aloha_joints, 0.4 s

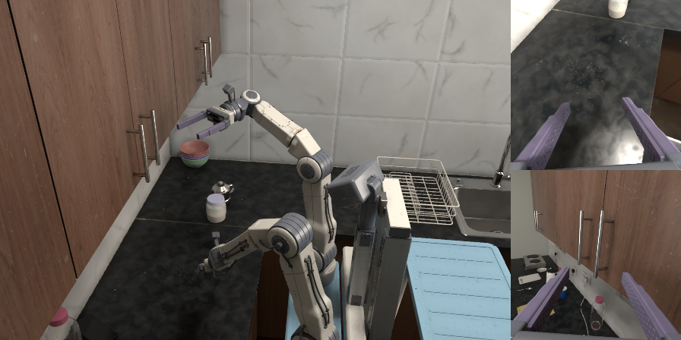R joints 30 -1 68 84 85 112, 676 -135 696, 60 80 -6, 80 -60 0, 80. L joints -29 11 126 71 25 82, 629 -116 187, 28 -60 -75, -91 -42 0, 80. Torso joints 700. Camera 333 1096 1305, 11 -86 -51, -99 -12 0
[-0.503, 0.184, 2.198, 1.243, 0.428, 1.426, 1.00, 0.522, -0.009, 1.195, 1.468, 1.481, 1.961, 1.00, 0.700]

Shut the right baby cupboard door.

done
